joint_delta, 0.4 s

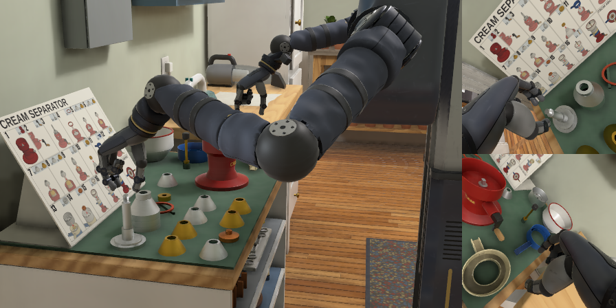R joints 88 99 -102 119 85 -41 -4, 425 -413 159, 0 -1 -100, 92 40 0, 37, tips 15 11 125, 15 83 126, 7 43 74, -10 40 66, -21 39 60. L joints 43 54 -45 107 48 -68 30, 575 268 139, 0 0 -100, -98 20 0, 33, tips 15 -23 124, 24 -71 125, 6 -71 125, -10 -40 66, -21 -39 60. Torso joints 706. Base. Camera 156 1319 517, 18 -95 -27, -98 -19 0

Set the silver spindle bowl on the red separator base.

R499500498499499503500499t500500500i500500500m500500499r500500500l500500500 L464490473466467564497499t500500500i500500500m500501500r500500500l500500500 T501 B500500500
